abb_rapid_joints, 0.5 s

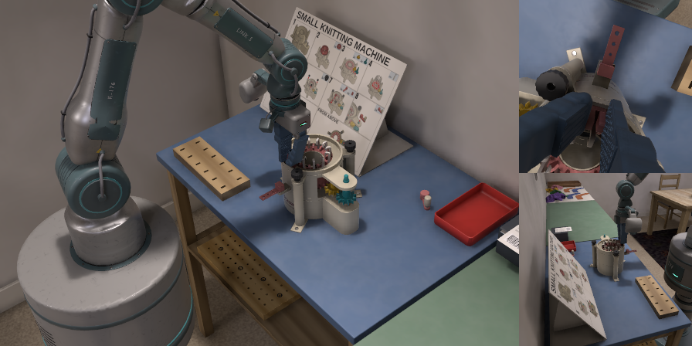R joints 12 16 122 3 43 -13, 450 -81 166, -1 3 -100, 1 100 3, 14. Torso joints 145. Base. Camera -309 -1098 1160, 43 64 -63, 79 -61 -8
MoveAbsJ [12.0,16.4,122.0,2.6,42.7,-13.2], vmax, fine, tool0;
g_MoveTo 14.3;
Set_torso [145.3];
Set_base [0.0,0.0,0.0];

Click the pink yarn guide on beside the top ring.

MoveAbsJ [11.9,17.1,121.9,2.7,42.3,-13.3], vmax, fine, tool0;
g_MoveTo 0.0;
Set_base [0.0,-0.1,0.0];
